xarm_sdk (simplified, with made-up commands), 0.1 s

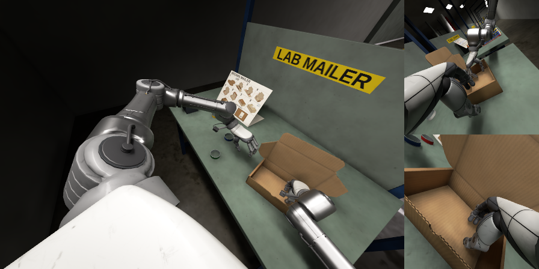R 576 -75 887, 0 0 -100, 98 20 0, 42, tips 14 23 134, 25 81 135, 6 82 135, -11 84 131. L 579 190 994, 1 -30 -95, -6 95 -31, 50, tips 13 -18 134, 25 -84 135, 6 -84 136, -12 -85 132. Base. Camera 117 57 1564, 50 48 -72, 69 -73 0
right.set_servo_cartesian([576.4, -75.4, 887.2, 180.0, -0.1, 101.8])
right.set_gripper_position(348)
right.move_thumb(14.0, 22.7, 133.9)
right.move_index(25.1, 80.9, 135.1)
right.move_middle(6.5, 81.8, 134.7)
right.move_ring(-10.9, 84.2, 131.2)
left.set_servo_cartesian([579.0, 190.1, 994.1, -162.2, -0.4, -176.2])
left.set_gripper_position(408)
left.move_thumb(13.2, -18.1, 134.3)
left.move_index(25.1, -84.0, 135.3)
left.move_middle(6.4, -84.1, 135.6)
left.move_ring(-11.6, -84.6, 131.7)
base.move(0.0, 0.0, 0.0)

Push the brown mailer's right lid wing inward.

right.set_servo_cartesian([574.7, -78.5, 936.3, 179.6, -0.3, 102.8])
right.set_gripper_position(401)
right.move_thumb(12.9, 18.3, 134.0)
right.move_index(25.1, 83.5, 135.1)
right.move_middle(6.5, 83.8, 134.7)
right.move_ring(-10.9, 84.1, 131.2)
left.set_servo_cartesian([567.5, 174.2, 993.7, -165.1, -0.7, -169.2])
left.move_thumb(12.9, -18.2, 134.3)
left.move_index(25.1, -83.9, 135.3)
left.move_middle(6.7, -83.9, 135.9)
left.move_ring(-11.6, -84.7, 131.7)
base.move(0.0, -0.1, 0.0)
